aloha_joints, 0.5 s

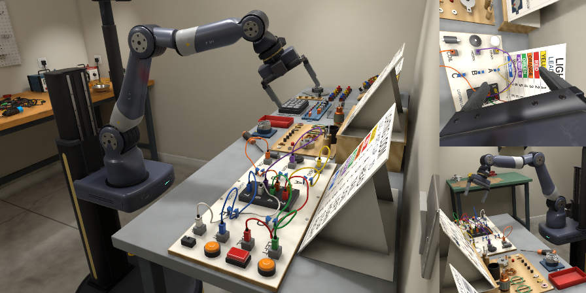R joints -8 33 47 11 69 82, 672 122 297, 48 24 -85, 83 19 52, 110. Torso joints 440. Base. Camera 924 -781 511, -46 81 -37, 88 48 -6
[-0.134, 0.575, 0.819, 0.184, 1.212, 1.430, 1.00, 0.440, 0.000, 0.000, 0.000]

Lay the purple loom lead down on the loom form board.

[-0.117, 0.745, 0.544, 0.173, 1.331, 1.486, 1.00, 0.440, 0.000, 0.000, 0.000]
